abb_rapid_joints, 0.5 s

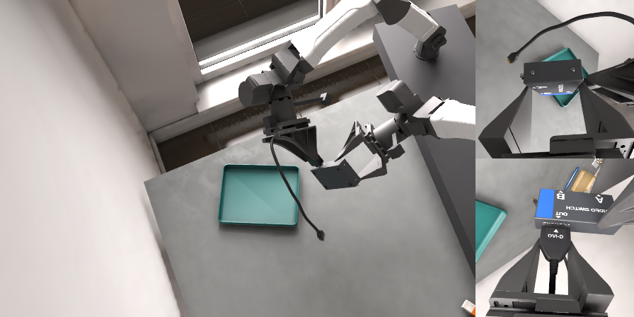R joints 17 38 77 35 31 10, 468 -21 185, 0 89 -45, -42 41 81, 38. L joints 60 17 114 17 144 -86, 398 40 198, 86 13 -50, 44 -68 58, 64. Camera 610 503 1282, 2 -46 -89, -97 20 -13
T_ROB_R: MoveAbsJ [16.8,37.9,76.5,35.2,31.3,9.6], vmax, fine, tool0;
T_ROB_R: g_MoveTo 37.8;
T_ROB_L: MoveAbsJ [60.1,16.9,113.9,16.8,143.5,-85.8], vmax, fine, tool0;
T_ROB_L: g_MoveTo 64.2;

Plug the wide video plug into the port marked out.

T_ROB_R: MoveAbsJ [17.0,37.9,76.7,34.9,31.2,9.7], vmax, fine, tool0;
T_ROB_R: g_MoveTo 27.8;
T_ROB_L: MoveAbsJ [60.1,16.8,114.2,17.0,143.7,-85.8], vmax, fine, tool0;
T_ROB_L: g_MoveTo 54.1;
